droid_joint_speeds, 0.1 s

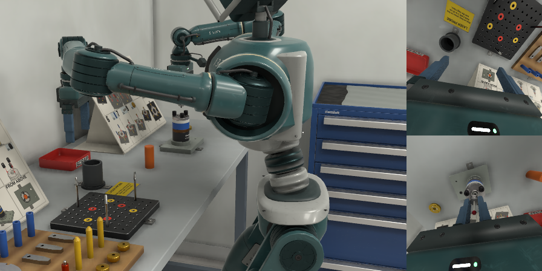R joints 39 112 -41 122 -75 81 -150, 286 -456 170, 0 0 -100, 24 97 0, 18. L joints 102 15 -94 82 -79 91 -113, 483 21 188, 0 0 -100, 0 100 0, 110. Torso joints 402. Base. Camera 28 1324 570, 10 -95 -28, -99 -10 1

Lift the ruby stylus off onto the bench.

[0.00, 0.41, -0.31, -0.04, 0.15, -0.33, 1.41, 1.00, 0.00, 0.00, 0.00, 0.00, 0.00, 0.00, 0.00, 0.00, 0.000, 0.000, 0.000, 0.00]
